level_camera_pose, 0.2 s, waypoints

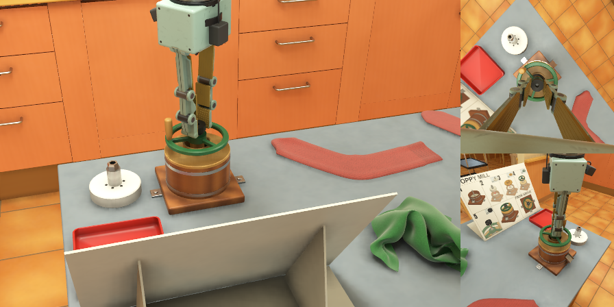R -61 545 985, -1 100 0, 54 0 84, 34. Camera 706, 0 53 85, 100 -1 0
R485636496499600500554500584034

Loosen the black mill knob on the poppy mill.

R485636496499600501523500597022
